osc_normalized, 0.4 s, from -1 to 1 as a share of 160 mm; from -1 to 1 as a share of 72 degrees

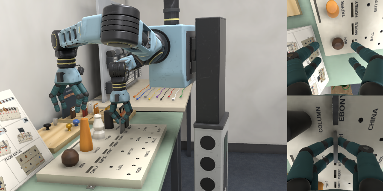R 274 44 883, -2 0 -100, -98 -17 2, 1, tips 19 -8 130, 19 10 130, -19 9 130, -19 -8 130. L 303 362 1013, 0 0 -100, -100 0 0, 60, tips 18 38 131, 19 -38 131, -19 -38 131, -19 38 131. Base. Camera -294 1181 1238, 37 -91 -19, -93 -37 -4

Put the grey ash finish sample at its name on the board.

[-0.002, 0.001, -0.010, 0.000, 0.000, 0.000, 1.00, 0.000, -0.066, 0.047, 0.000, 0.096, 0.089, 0.000, 0.095, 0.090, 0.000, -0.094, 0.082, 0.000, 0.000, 0.000, 0.000, 0.000, 0.000, -0.08, 0.000, 0.000, 0.000, 0.000, 0.000, 0.000, 0.000, 0.000, 0.000, 0.000, 0.000, 0.000, 0.000, 0.000, 0.000]
